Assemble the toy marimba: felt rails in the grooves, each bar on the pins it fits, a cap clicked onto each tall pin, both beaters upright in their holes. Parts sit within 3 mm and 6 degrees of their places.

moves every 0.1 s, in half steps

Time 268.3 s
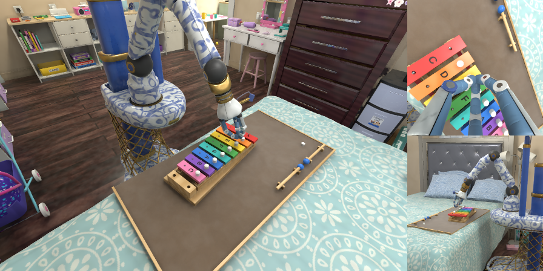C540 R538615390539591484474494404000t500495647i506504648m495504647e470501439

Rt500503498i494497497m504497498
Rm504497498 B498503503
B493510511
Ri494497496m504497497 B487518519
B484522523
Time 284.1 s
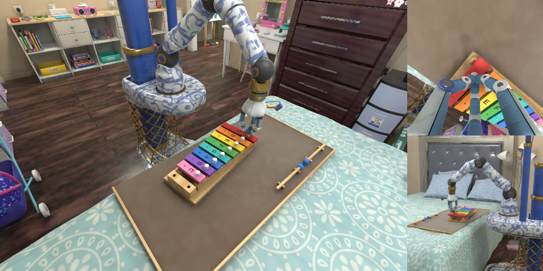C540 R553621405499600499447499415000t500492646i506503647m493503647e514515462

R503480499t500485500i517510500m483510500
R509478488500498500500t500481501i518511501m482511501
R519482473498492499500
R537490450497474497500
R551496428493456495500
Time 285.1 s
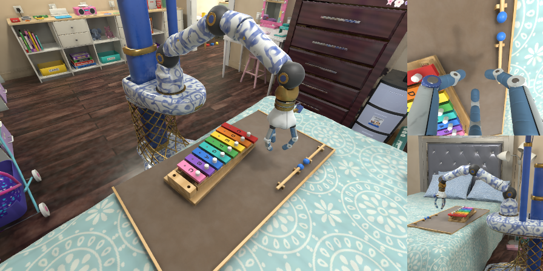C540 R573617377507599490512489401042t500471647i525514647m475515647e519533444

R559524420482430497500
R551546428482436497500
R542564441484444498500
R524562464487462499500
R511550483490478498500
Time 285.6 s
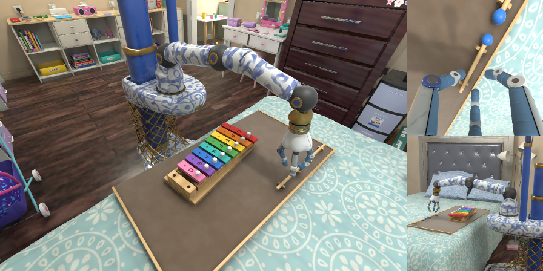C540 R584627362514598483557478421042t500471647i525515647m475515647e521559432

R506526496494490498500
hold
hold
hold
R499510502
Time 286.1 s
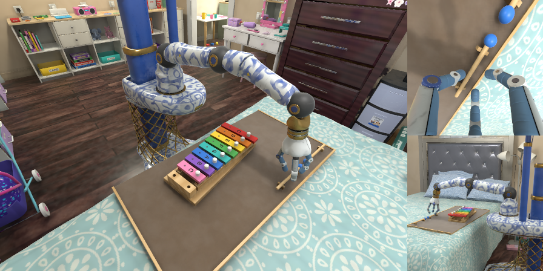C540 R585632361516597481562476425042t500471647i525515647m475515647e521560432

R498524506
R498530506498498499500
R499526504
R499516502
hold
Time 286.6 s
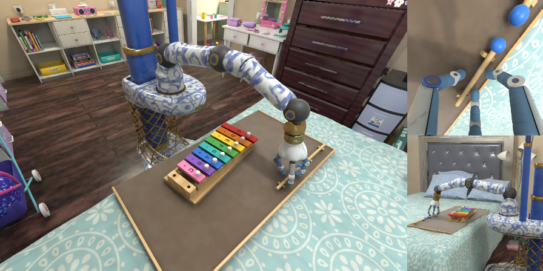C540 R585638362516597481563475426042t500471647i525515647m475515647e522559433

hold
hold
Rt500509503i492495501m508495501
hold
Rt500511501i491495500m509495500
Rt500515497i493496498m507496498
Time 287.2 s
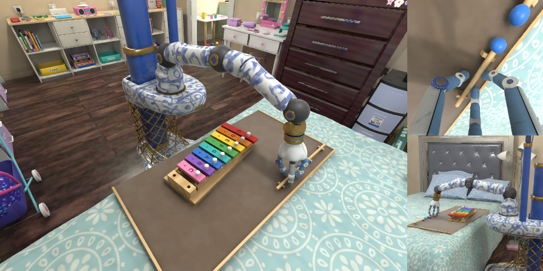C540 R585638362516597481563475426025t500480650i518510648m482510648e522559433

Ri495497499m505497499
Ri496498499m503498499
Rt500510497i495496499m504497499
Rt500514495i493494498m505494498
Rt500517493i493492496m506492497
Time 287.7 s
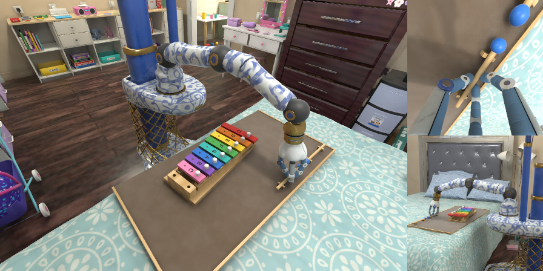C540 R585638362516597481563475426015t500488648i514510648m486510648e522559433

Rt500519490i493490494m507490495
Rt500521488i494489494m507488494
Rt500522485i496487494m507487493
R501496498
R500482500501502498500
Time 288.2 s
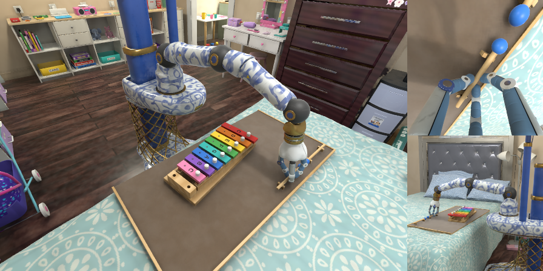C540 R585638361516597481563475426013t500490647i513510647m487510647e522559433

R498464499501502496500t500503499i500496500m500496500
R494436500501506485500t500505498i500493500m500493500
R484412498501512475500t500507498i500491500m500491500
R465396497502516467500t500511496i499489499m501489499
R443398493505518459500t500514494i499488498m502488497
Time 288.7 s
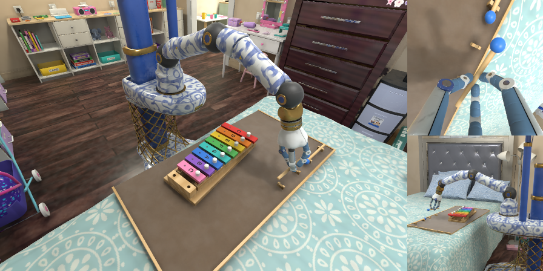C540 R582620361530593479551466421014t500487649i514508648m486508648e513538434

R419414488507520453500t500519490i498488496m503488495
R401434483511520450500
R389458481514520447500
R384478479515520444500t500508496i499500498m501500499
R380492477517518444500t500512493i499501497m501500498e330508456
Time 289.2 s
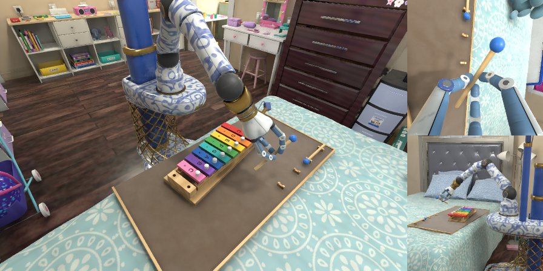C540 R560605357561576478521457412013t500488649i514508648m486508647e477518429

R381498475520514443500t500515491m502499498e332534457
R383500474520512441500t500516489i499496497m502495497e341556462
R379500475520512441500t500516490i499491498m503490498
R377502474520510441500i498485498m503485497
R375502473522506444500
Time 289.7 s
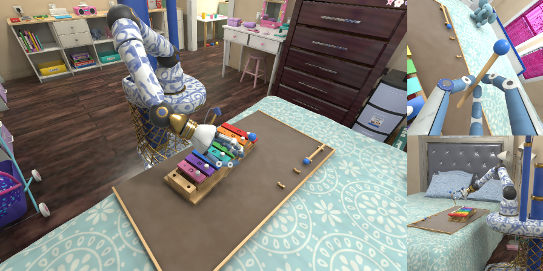C540 R527604351590539478488473404014t500492645i514513646m486513647e439531422

R375504473521504446500
R377504474519502450500t500501502i499493500m501493499
R385508475517500457500t500502502i499490499m501490498
R401512479513500466500t500505501i498488498m501488497
R432520487509500478500t500511497i498488497m502488497
